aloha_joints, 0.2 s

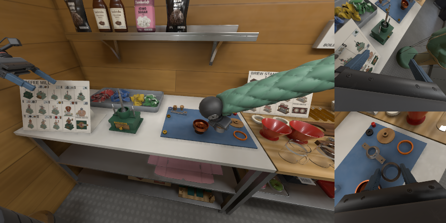R joints 122 32 -125 133 -109 92 -40, 632 -157 97, 48 -46 -75, -68 -73 0, 54. L joints 91 105 -67 109 138 -92 -47, 470 635 312, 19 -67 -72, -89 -42 15, 110. Torso joints 481. Camera 144 23 488, 80 18 -58, 22 -98 0
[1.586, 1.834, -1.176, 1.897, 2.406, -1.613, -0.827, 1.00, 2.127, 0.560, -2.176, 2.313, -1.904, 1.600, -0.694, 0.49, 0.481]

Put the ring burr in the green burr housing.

[1.585, 1.833, -1.175, 1.896, 2.405, -1.614, -0.827, 1.00, 2.162, 0.501, -2.116, 2.294, -1.842, 1.599, -0.730, 0.39, 0.481]
